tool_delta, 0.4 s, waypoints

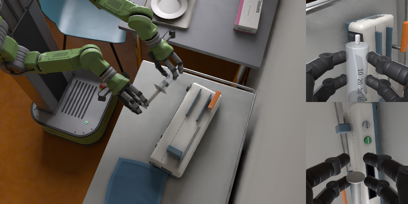R -63 1168 479, 69 41 -59, -31 91 28, 17, tips 18 -16 147, 18 16 147, -18 18 147, -18 -16 147. L 62 1165 617, 48 77 -42, 58 -64 -51, 23, tips 18 19 145, 18 -19 146, -18 -19 146, -18 19 146. Camera 2199, -1 92 39, 100 2 0

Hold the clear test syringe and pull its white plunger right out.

R506501501500501500520t500490500i500510500m500509500r500486499 L503499501500500500486t500477490i500533483m500533483r500467483
